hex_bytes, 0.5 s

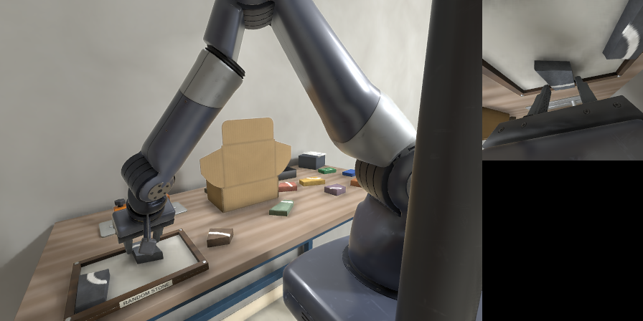R -245 284 463, -36 83 43, -77 0 -64, 51. Base. Camera 322, -1 21 98, 100 5 0

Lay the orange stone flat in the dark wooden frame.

73B4F15F2973921A6458A800800800
